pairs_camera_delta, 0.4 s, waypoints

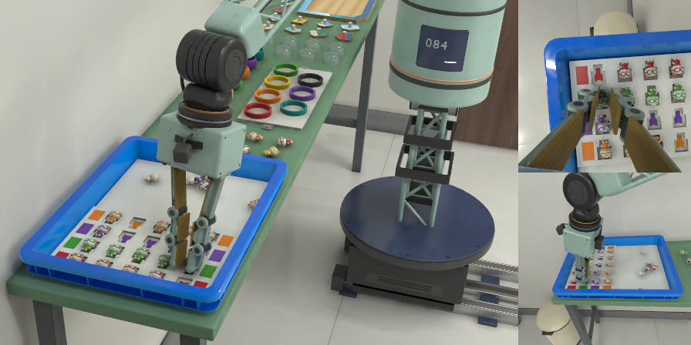R -123 140 1330, -14 94 32, -88 -27 40, 19. Camera 847, 3 -86 -51

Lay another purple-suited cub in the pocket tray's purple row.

position x=+0 y=+0 z=+0 rotation rx=+0.0 ry=+0.0 rz=-0.1 grip=+20
